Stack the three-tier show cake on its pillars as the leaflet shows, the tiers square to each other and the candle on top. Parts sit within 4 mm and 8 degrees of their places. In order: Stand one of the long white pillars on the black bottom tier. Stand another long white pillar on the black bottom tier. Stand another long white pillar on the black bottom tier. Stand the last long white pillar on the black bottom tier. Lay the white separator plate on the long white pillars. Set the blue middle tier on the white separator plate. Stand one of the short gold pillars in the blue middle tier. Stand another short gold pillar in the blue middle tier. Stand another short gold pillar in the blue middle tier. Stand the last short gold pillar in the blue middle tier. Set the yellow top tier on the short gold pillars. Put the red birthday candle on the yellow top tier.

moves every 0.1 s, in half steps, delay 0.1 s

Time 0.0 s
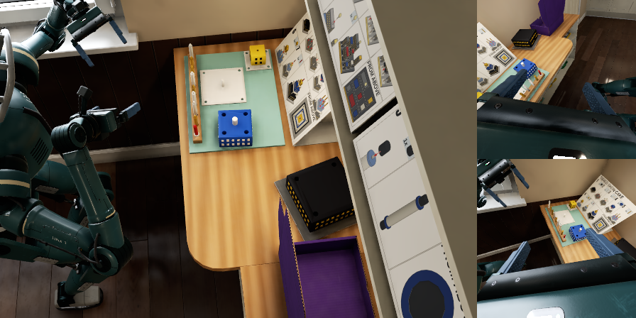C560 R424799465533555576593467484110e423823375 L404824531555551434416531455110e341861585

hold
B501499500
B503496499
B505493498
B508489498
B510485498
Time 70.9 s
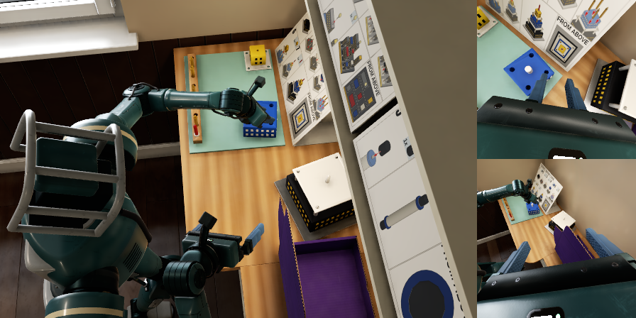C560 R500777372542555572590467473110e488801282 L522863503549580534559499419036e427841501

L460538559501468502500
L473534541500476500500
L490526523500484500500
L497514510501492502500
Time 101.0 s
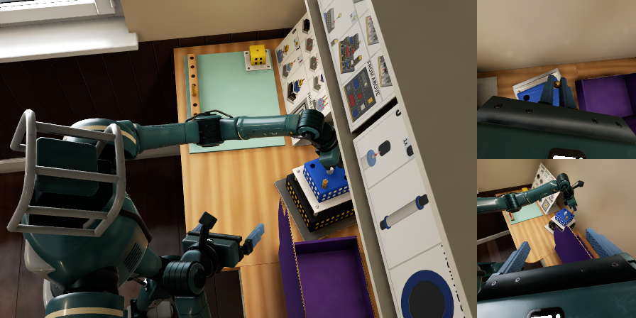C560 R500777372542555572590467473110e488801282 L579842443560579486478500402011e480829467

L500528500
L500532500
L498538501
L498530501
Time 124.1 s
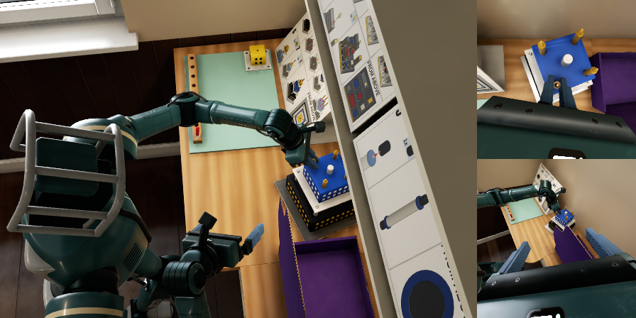C560 R500777372542555572590467473110e488801282 L555854452553584491483499401012e463834488

hold
hold
hold
hold
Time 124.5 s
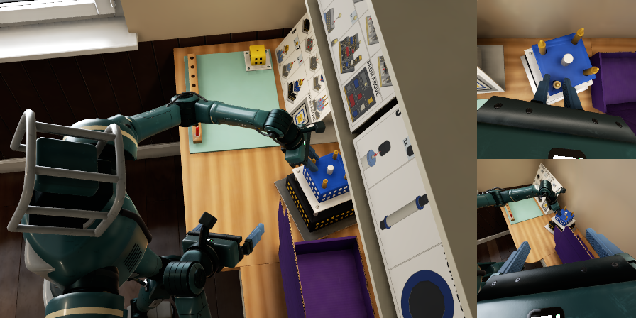C560 R500777372542555572590467473110e488801282 L555854453553584491483499401028e463834488

hold
L497492500
L496478501
L488460501
L477444500
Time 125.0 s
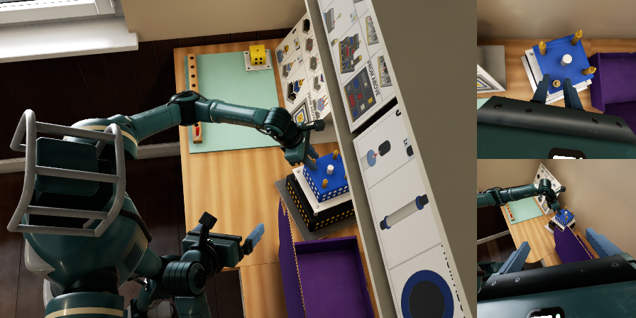C560 R500777372542555572590467473110e488801282 L555851453553584491483499401028e463833488

L472442499
L473452498
L482470499
L492488499
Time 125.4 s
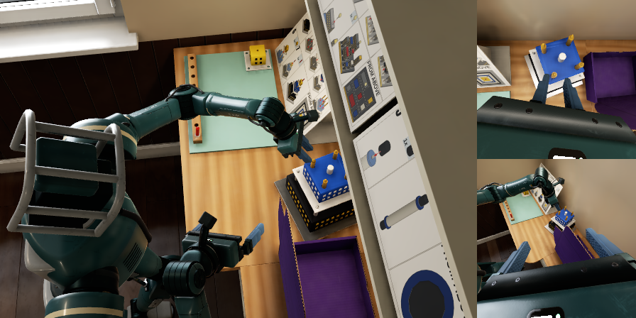C560 R500777372542555572590467473110e488801282 L549840452553584491483500401028e463829491

hold
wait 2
B500501500
B499505500
B498511500
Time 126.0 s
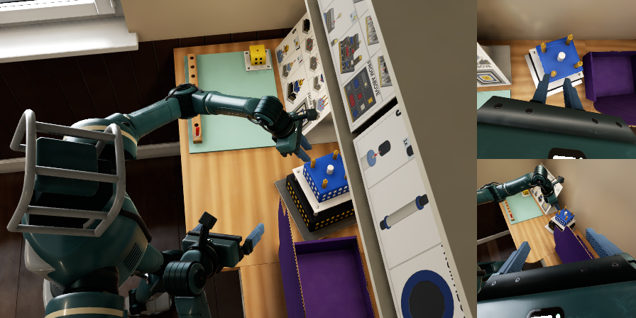C560 R500777372542555572590467473110e488801282 L548840452553584491483500401028e463829491

B498518500
B497523500
B496527500
B496531500
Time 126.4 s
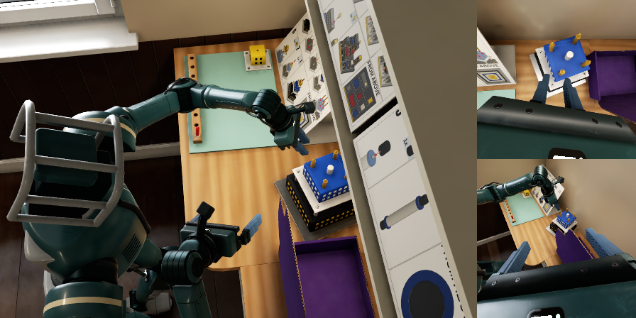C560 R499777379542555572590467473110e487801289 L547840459553584491483500401028e461829498

B496534500
B495535500
B495536500
B495536500
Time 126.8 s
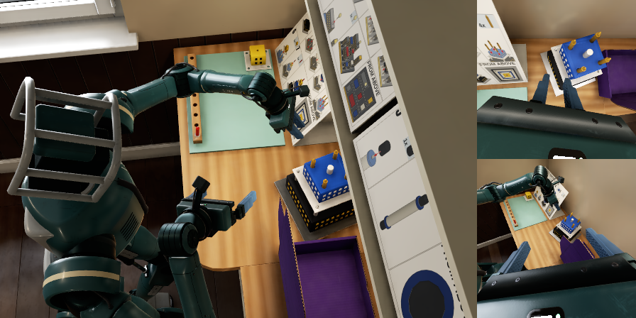C560 R496777393542556572590467473110e484801303 L544840473553584491483499401028e458829512

B495535500
B495532500
B496529500
B497525500
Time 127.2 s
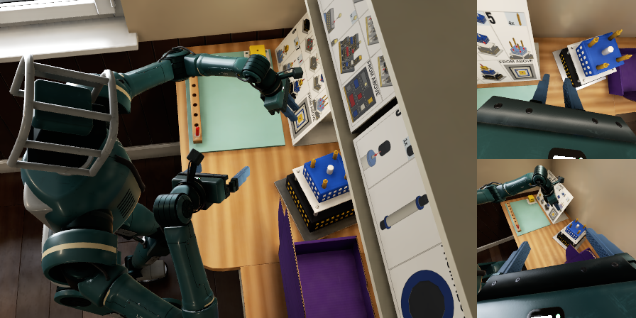C560 R493777408542556572590467473110e481801318 L541840488553584491483499401028e455829526

B497521500
B498516500
B499510500
hold
